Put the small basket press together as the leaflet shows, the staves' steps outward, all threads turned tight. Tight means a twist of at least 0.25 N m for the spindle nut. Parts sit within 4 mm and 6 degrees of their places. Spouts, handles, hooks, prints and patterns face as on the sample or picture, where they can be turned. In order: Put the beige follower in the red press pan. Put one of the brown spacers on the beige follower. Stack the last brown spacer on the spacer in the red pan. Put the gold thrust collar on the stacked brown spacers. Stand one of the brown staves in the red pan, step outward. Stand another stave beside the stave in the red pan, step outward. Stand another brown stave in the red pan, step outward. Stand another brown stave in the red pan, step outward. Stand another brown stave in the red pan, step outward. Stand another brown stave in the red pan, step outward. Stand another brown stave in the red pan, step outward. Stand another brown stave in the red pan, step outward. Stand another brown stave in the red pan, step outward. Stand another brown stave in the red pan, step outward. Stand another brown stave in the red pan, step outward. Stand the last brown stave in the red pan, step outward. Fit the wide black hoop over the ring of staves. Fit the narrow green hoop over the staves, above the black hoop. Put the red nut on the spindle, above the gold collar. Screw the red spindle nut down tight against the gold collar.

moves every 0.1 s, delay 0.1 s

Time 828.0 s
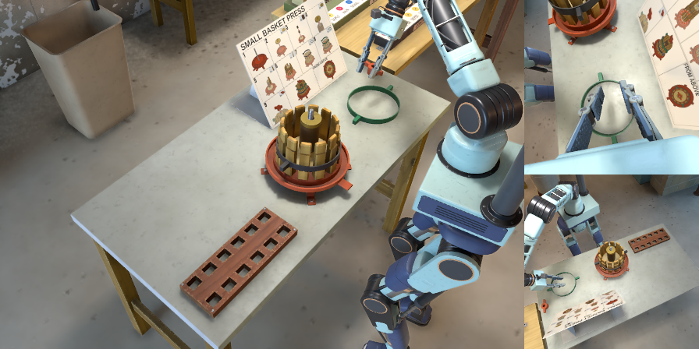C549 R588757587467586462424499565036e595654539

R546539529515499487500
R542536526514499488500
R532527520510500491500
R520516513507500494500
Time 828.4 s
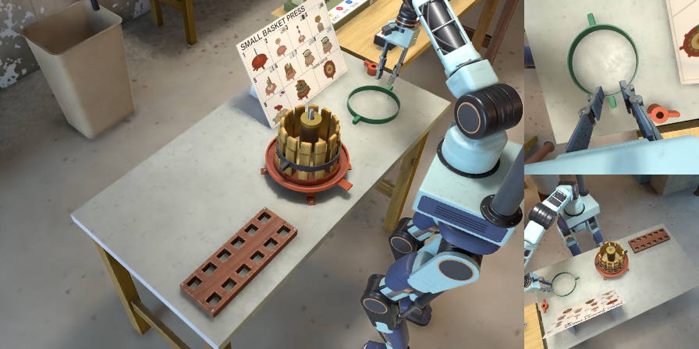C549 R606773599483596480423499563036e596660542

R510508506
R503503502502500499500
hold
hold
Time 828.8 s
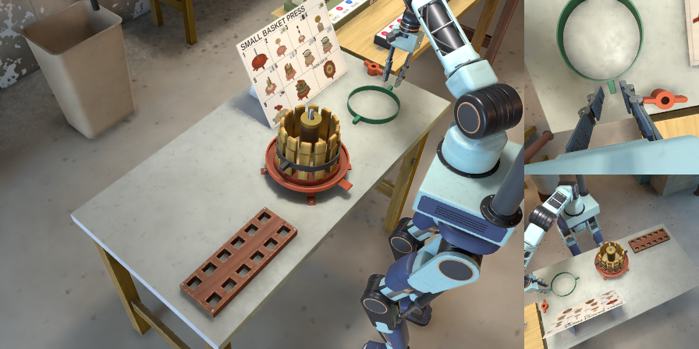C549 R610776602486598485423499564036e596661542

hold
hold
R499507499
R499515499e497511503
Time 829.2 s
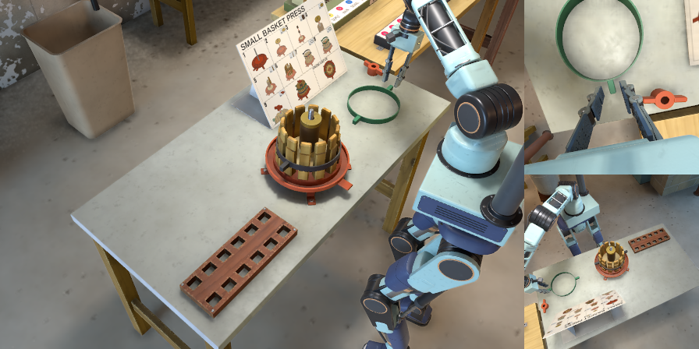C549 R610777602486598485423499564036e596661542

R500519500
R500517500500500500464
R500510499
hold
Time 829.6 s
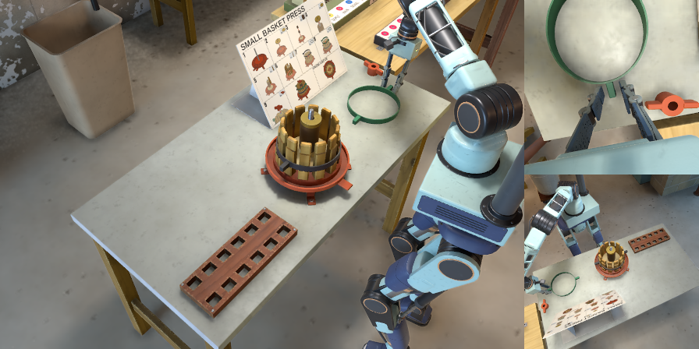C549 R610784601486598484423499564026e596666544

R500500500
hold
hold
R500498500501500499500
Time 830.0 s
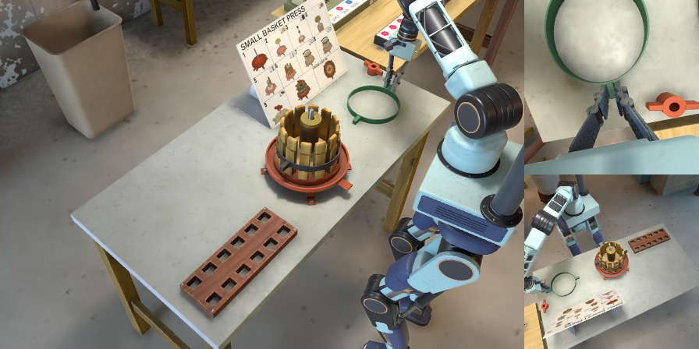C549 R609784601486598485423499564014e596666544

R499491499504500496500
R497481497508500493500
R494467493513500489500e474453469
R491458490516500486500e476442458
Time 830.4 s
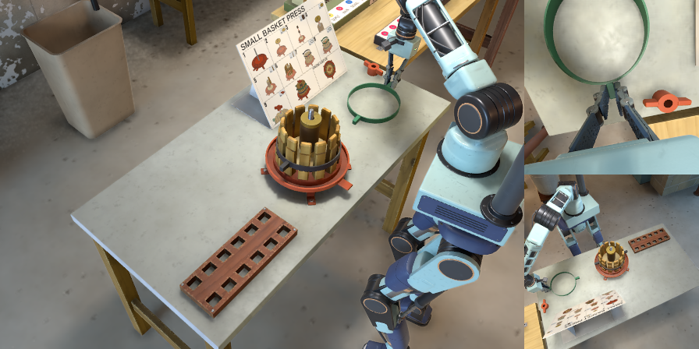C549 R608777600496600497423499564014e589654536

R488454486517500484500e476444450
R486456484516500485500
R486460484515500486500
R487464486513500487500
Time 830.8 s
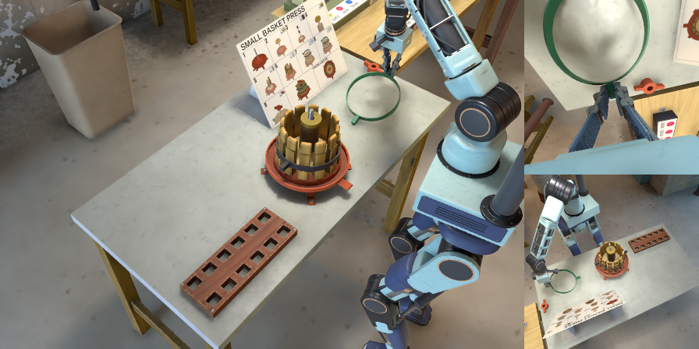C549 R603758593518596524423498564014e576634512

R491471491508500492500
R496479497
R500484500
R500486501
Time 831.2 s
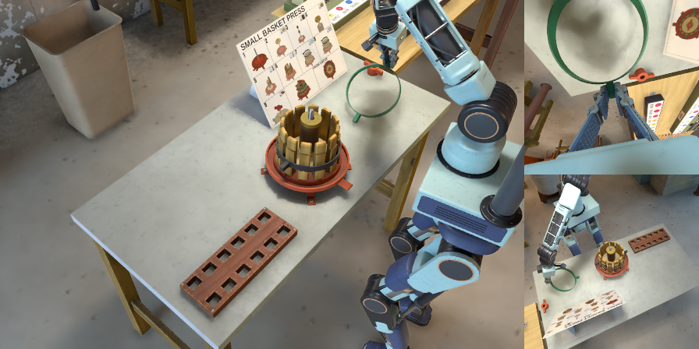C549 R601748591524592531423499564014e570630501

R499491500500500500500
hold
hold
R500495500
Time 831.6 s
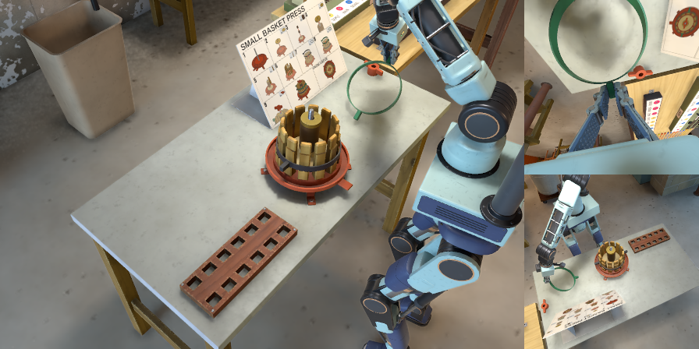C549 R601746591525592531423499564014e570630499

R500489500e499497496
R500480499
R499472499
R498461498499501501500
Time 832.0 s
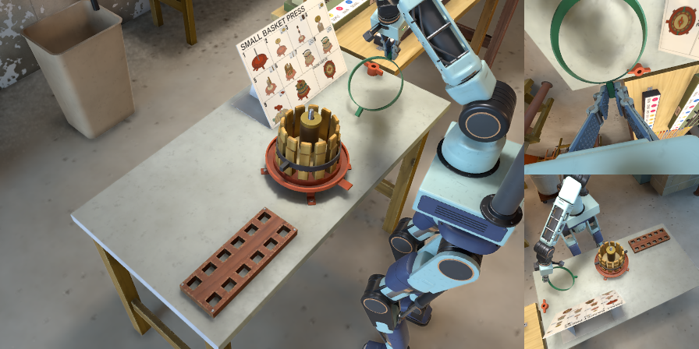C549 R601738591525592531423499563014e571627496

R495451497
R489446494e506485474
R483445491
R476450487
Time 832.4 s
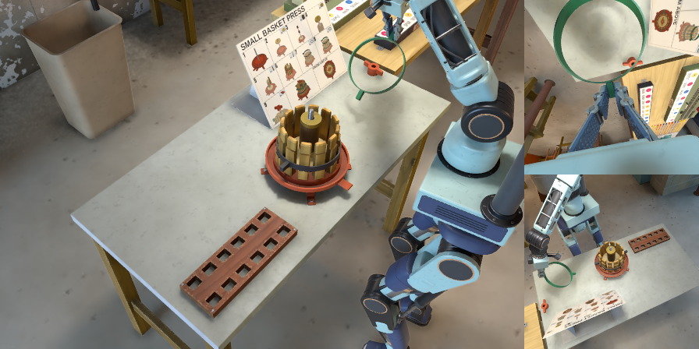C549 R596716588524592531423499564014e574619485

R470457484
R463465481e496496474
R457473478
R451479474
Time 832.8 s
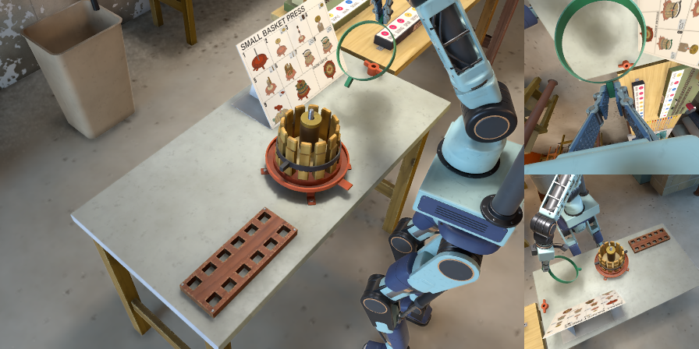C549 R581700580524592531423499564014e574617473

R449483470
R451485465e491504472
R453485460499501500500e493504470
R457484454e499501469
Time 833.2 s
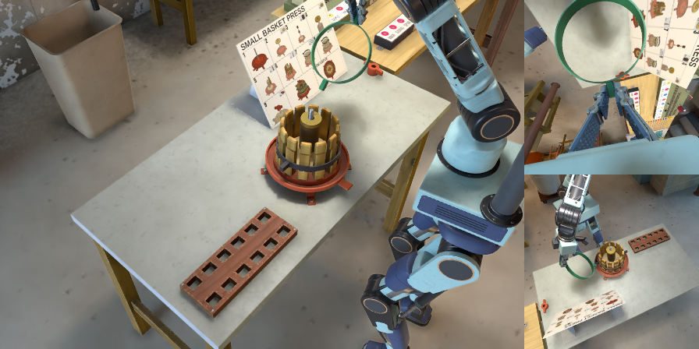C549 R560693564525592530423499564014e571618460

R464484451e505499468
R469484447e509498466
R474485445
R478489444
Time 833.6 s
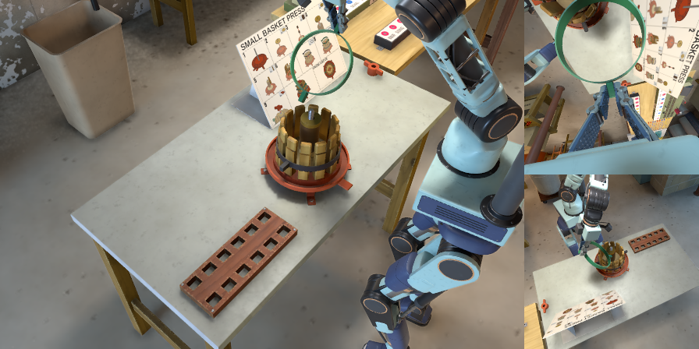C549 R546686541525592531424499564014e575617445

R482494447e512500470
R485502454
R487510463
R491519472
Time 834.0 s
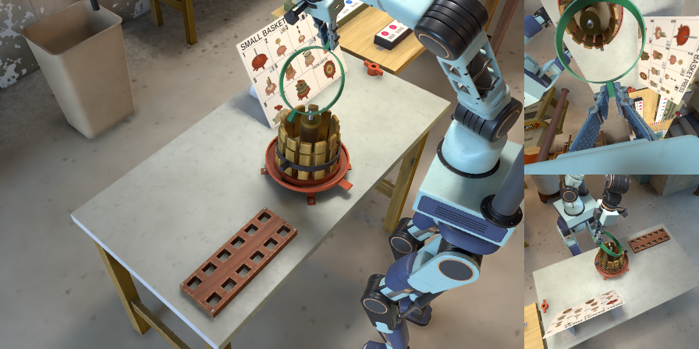C549 R540687521525592530424499565014e580618433

R493525479
R496528486e494509489
R497527492e492509492
R499520497e495505497
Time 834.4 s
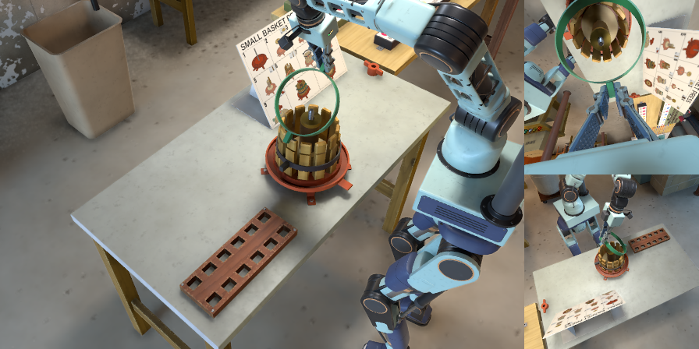C549 R537699514525592530424500565014e578621428

R500512499e498502500
R500505500e500500501
Re499500500
hold
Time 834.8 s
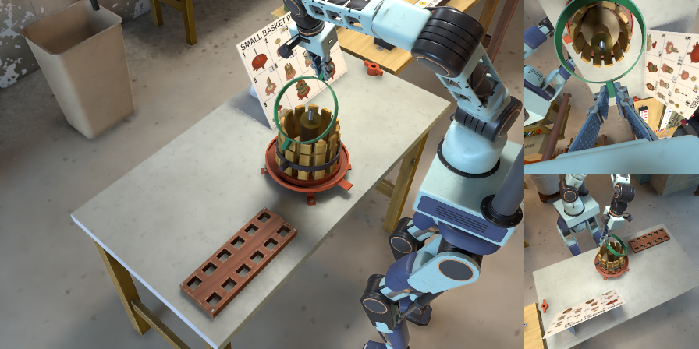C549 R537702514524593529424500565014e577622429

hold
R503507502498500502500
R506514505495500505500
R508520509492500507500
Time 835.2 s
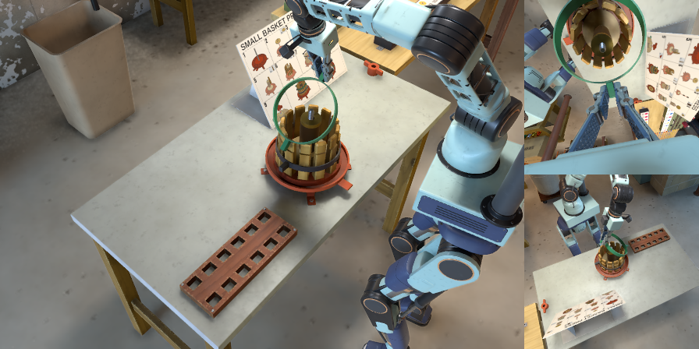C549 R539705515521595525424500565014e578619431

R509522509490500508500
R509522510490500509500
R510521510490500510500
R509521509492500508500e502493524
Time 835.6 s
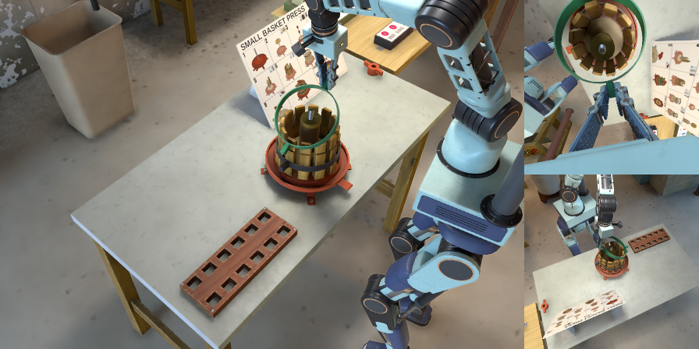C549 R542715519509599511424500565014e581614443

R508522509494500506500
R506521508494500506500
R507519508493500506500
R507518508494500506500
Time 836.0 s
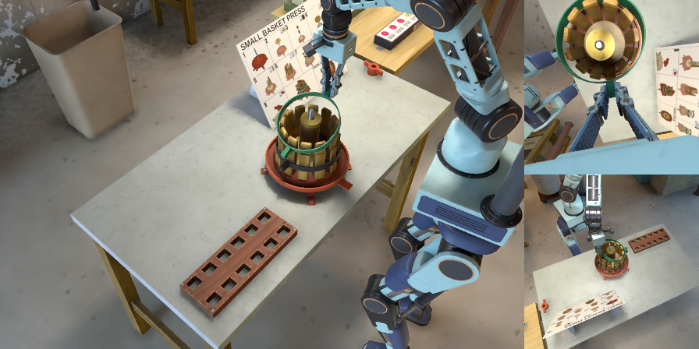C549 R545724523500600500424500565014e579613454

R506517506494500506500
R505516505494500506500
R505515506494500506500
R505515505494500505500
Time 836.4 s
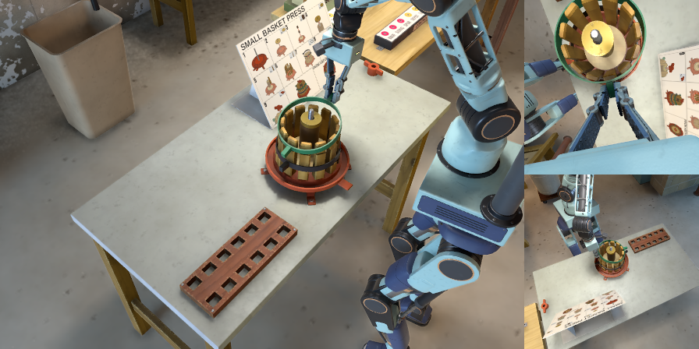C549 R548732526490599489424499564014e578613465

R504514504494501505500e491507518
R503514503494501505500e491508518
R502515503495500505500
R502515502495500505500
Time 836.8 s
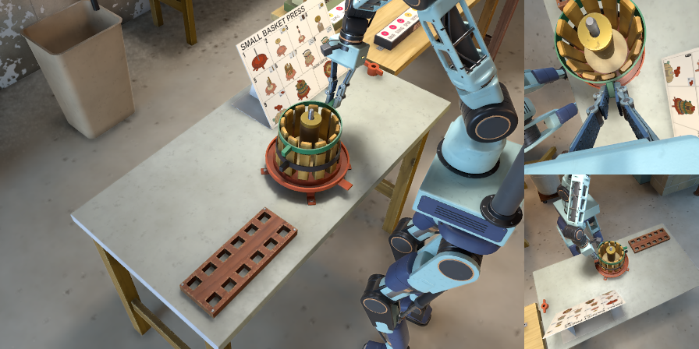C549 R549738527482596479424499565014e575616474

R502514502495500504500
R501512501495500504500
R500510501496500504500
R500505500
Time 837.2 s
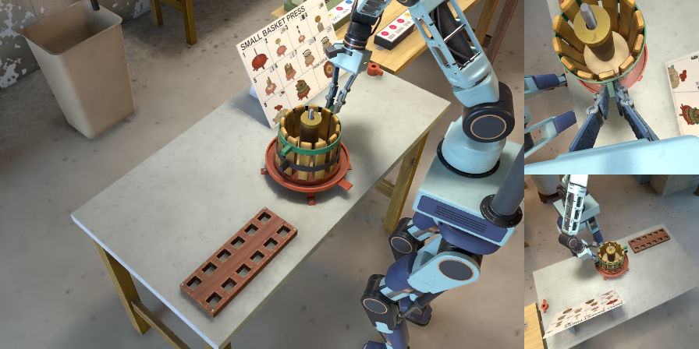C549 R549744528475592471424499565014e572620483

R500501500
hold
hold
R500501500501500500522
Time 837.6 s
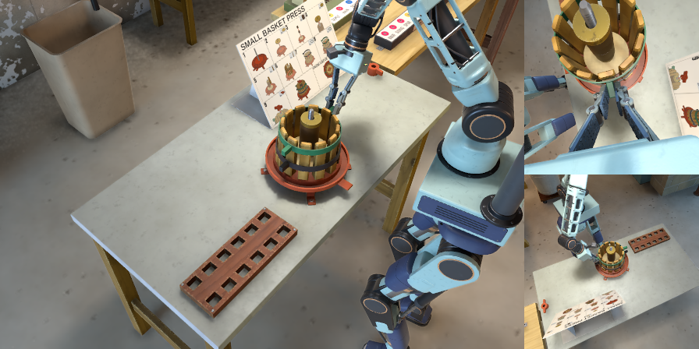C549 R549744528475592471424499565014e572620484

hold
hold
hold
R500498500
